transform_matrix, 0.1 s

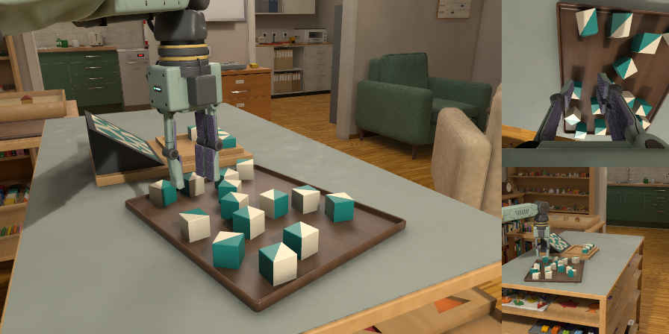R 611 -21 86, 1 0 -100, 95 32 1, 40. Base. Camera 472 -538 272, 38 86 -33, 91 -41 -2
matrix: -0.316 0.949 0.005 0.611 0.949 0.316 0.004 -0.021 0.002 0.006 -1.000 0.086; gripper: 0.040
base: 0.000 0.000 0.000

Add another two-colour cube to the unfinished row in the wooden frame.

matrix: -0.189 0.982 -0.001 0.601 0.982 0.189 -0.002 -0.052 -0.002 -0.002 -1.000 0.073
